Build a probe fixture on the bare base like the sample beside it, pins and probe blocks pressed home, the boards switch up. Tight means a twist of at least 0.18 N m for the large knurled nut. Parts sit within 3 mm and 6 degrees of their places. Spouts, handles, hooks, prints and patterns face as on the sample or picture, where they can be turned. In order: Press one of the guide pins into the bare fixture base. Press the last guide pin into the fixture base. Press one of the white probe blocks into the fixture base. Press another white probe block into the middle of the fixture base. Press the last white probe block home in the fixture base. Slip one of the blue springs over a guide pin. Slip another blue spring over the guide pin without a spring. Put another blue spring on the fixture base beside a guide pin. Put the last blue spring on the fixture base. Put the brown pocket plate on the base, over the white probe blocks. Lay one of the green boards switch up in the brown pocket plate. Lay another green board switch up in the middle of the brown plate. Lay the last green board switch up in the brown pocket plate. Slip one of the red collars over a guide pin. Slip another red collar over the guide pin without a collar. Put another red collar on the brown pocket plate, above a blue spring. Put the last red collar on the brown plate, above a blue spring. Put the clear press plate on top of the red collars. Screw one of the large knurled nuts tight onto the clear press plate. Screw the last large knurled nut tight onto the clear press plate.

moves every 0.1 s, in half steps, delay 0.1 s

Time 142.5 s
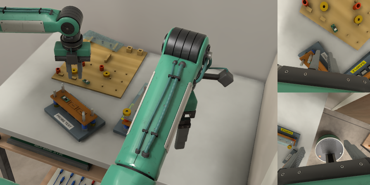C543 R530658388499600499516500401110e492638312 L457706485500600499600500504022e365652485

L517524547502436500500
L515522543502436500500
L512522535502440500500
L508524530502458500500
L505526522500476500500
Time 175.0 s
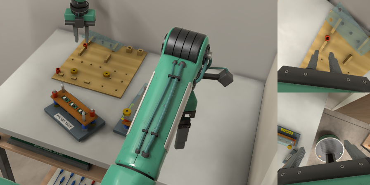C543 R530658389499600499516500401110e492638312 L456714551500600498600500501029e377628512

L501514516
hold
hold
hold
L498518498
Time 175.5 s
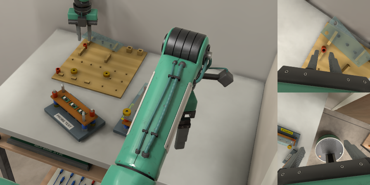C543 R529658388499600499516500401110e492638312 L457718557500600498600500501029e382630511

L498538500502500500500
L500540498
L500528498
L498512496
hold
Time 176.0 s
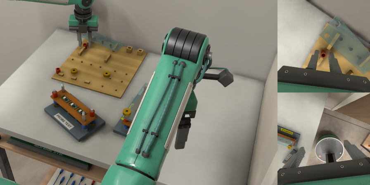C543 R530658389499600499516499401110e492638312 L457725557500600499600500501029e386634509

hold
L498498498500500500495
hold
L498496498500500500495
hold
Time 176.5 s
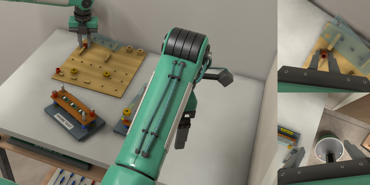C543 R530658388499600499516500401110e492638312 L457727557500600499600500501024e386635508

L498496498500500500495
hold
L500498496500500500495
hold
hold
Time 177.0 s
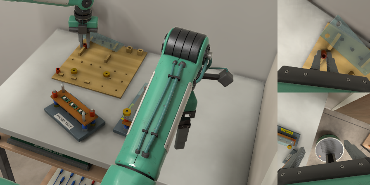C543 R530658388499600499516500401110e492638312 L457726557500600499600500501016e386635509

L498498498
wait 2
L498476498
L499456488
L503452452
L509460411
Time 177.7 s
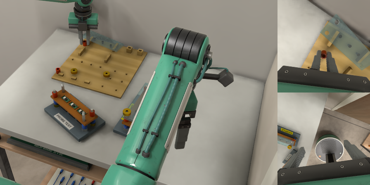C543 R530658389499600499516499401110e492638312 L457721555500600499600500501016e383633510

L511466387
L513470381e470496496
L513474379e478500495
L513474379
L513474377
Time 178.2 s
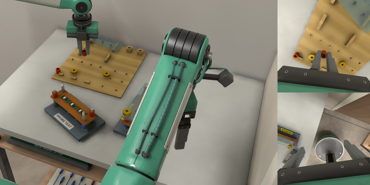C543 R530658388499600499516500401110e492638312 L460713525500600499600500501016e373630509

L513474377
L513474377
L513472377
L513474377
L513474379
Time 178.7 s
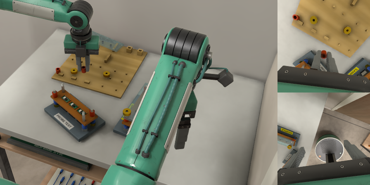C543 R530658388499600499516500401110e492638312 L464706493499600499600501501016e372636505

L511474381
L511474379
L513474377e542548459
L513474379498498500500e547550455
L511480387e545550451
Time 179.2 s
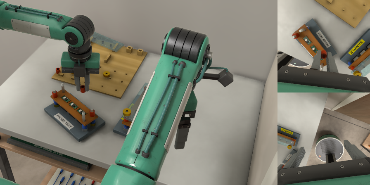C543 R530658389499600499516499401110e492638312 L467699461499600499600501501016e379648496

L510488403e541544451
L506506438
L500522474
L498520494
hold
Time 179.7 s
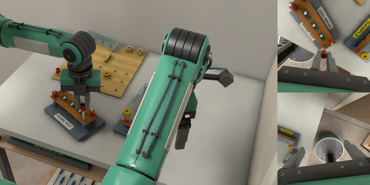C543 R530658388499600499516500401110e492638312 L469701444499600499600501501016e386657486

hold
hold
L498504496
L498512496502500498500
L498514498
L498514498
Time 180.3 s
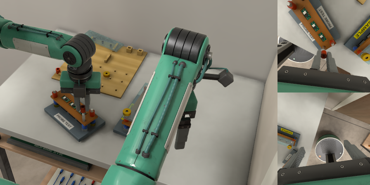C543 R530658388499600499516500401110e492638312 L469702443500600499600500501016e386657485

L498516498
L498520498
L498528498
L498534498
L500528498500500500500
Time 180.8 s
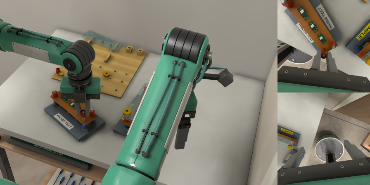C543 R530658388499600499516500401110e492638312 L469707444500600499600500501016e384658484

L500516498
L498506498
L498500498
hold
hold
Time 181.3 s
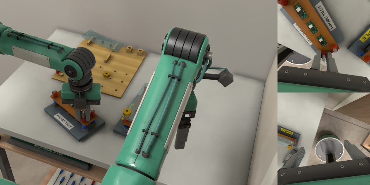C543 R530658388499600499516500401110e492638312 L469713443500600499600500501016e384659483

L498500500500500500510
L498500498500500500507
hold
hold
hold
L500498498
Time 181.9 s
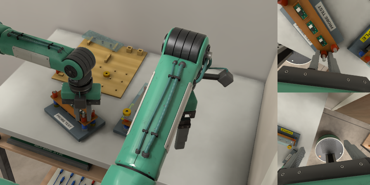C543 R530658389499600499516500401110e492638312 L469713444500600499600500501023e384659483

hold
hold
L498498498
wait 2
L498476498
L498454500500500500506
L491436515500498500500e504484526
L480434537502494500500
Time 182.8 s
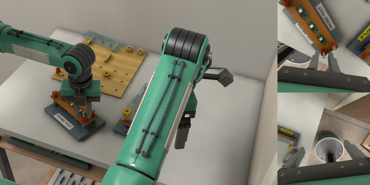C543 R530658389499600499516500401110e492638312 L469708444500600499600500501029e384658484

L466460568500488500500
L454490595500484500500
L446506607500484500500
L444510610500484500500
L446512607502484500500
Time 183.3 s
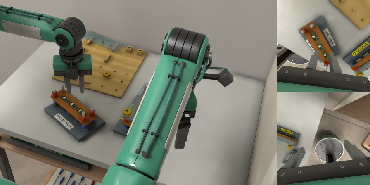C543 R529658389499600499516500401110e492638312 L459701464500600499599500512029e371646495

L448512609502484502500e442438530
L448510607500484502500e449442523
L448510609502484500500e451450515
L446514607502482500500e456462507
L448518605502482500500e466472502
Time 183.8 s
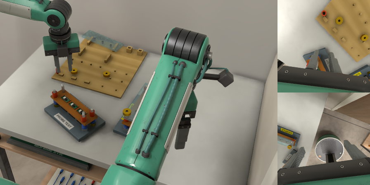C543 R530658388499600499516500401110e492638312 L446704494500600499596501527029e355630502

L457530589502486500500
L466544566502490500500
L478548537500494500500
L491542515
L498524502
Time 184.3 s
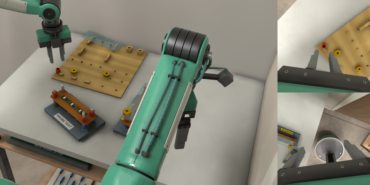C543 R530658389499600499516500401110e492638312 L436714515500600499592501538029e349628501

L500508498502500500500
hold
hold
L496518498
L494540498
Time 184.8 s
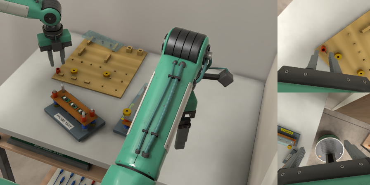C543 R530658388499600499516500401110e492638312 L436717516500600499592500539029e350630500

L496542498
L498528500
L498514498
hold
hold
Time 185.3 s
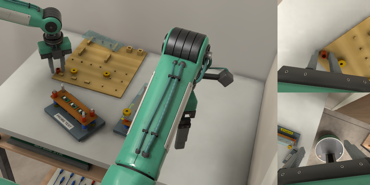C543 R530658389499600499516500401110e492638312 L435726516500600499592501539029e352634498

L498498498500498500495
hold
L498498498500500500500
L498498498500502500495
hold
